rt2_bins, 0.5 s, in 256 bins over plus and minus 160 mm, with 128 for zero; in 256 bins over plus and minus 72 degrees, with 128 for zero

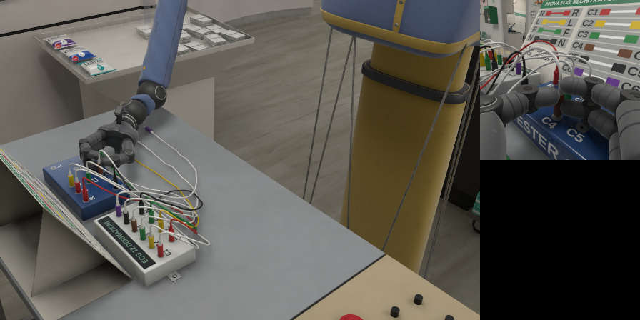R 740 -403 78, 85 53 -2, 53 -84 5, 0, tips 0 -12 159, 15 9 160, -15 12 161. Base. Camera 1382 606 836, -64 -55 -54, -67 75 3

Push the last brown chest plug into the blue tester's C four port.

0 128 128 120 128 128 128 255 128 128 128 128 128 128 128 128 128 128 128 128
